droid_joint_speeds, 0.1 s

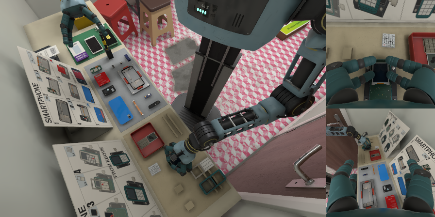R joints -42 35 64 119 115 -92 29, 303 -394 336, 49 70 -52, 80 -59 -5, 112, tips 19 -66 131, 19 66 131, -19 66 131, -19 -66 131. L joints 5 20 -39 96 7 -52 109, 476 74 36, 55 -24 -80, -41 -91 0, 15, tips 19 16 108, 19 -15 107, -19 -20 110, -19 20 110. Torso joints 828. Base. Camera 555 103 736, -35 -25 -90, -54 84 -3

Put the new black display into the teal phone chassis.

[0.00, 0.00, 0.00, 0.00, 0.00, 0.00, 0.00, 0.00, 0.000, 0.000, 0.000, 0.000, 0.000, 0.000, 0.000, 0.000, 0.000, 0.000, 0.000, 0.000, -0.01, 0.07, -0.02, 0.02, 0.10, 0.05, -0.08, 0.87, 0.000, 0.000, 0.000, 0.000, 0.000, 0.000, 0.000, 0.000, 0.000, 0.000, 0.000, 0.000, 0.000, 0.000, 0.000, 0.00]
